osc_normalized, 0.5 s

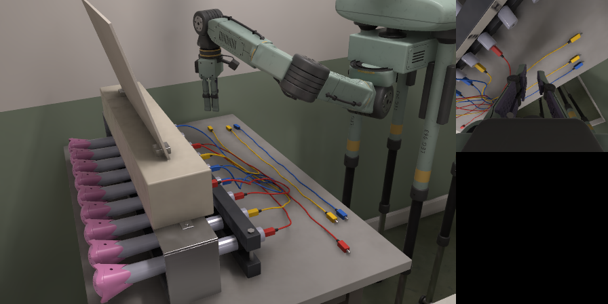R 604 -286 152, 0 0 -100, -77 -64 0, 20. Base. Camera 1235 771 600, -48 -75 -45, -83 56 -4

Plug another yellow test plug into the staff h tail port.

[-0.333, -0.245, -0.181, 0.000, 0.002, -0.544, 0.66, 0.000, 0.000, 0.000]
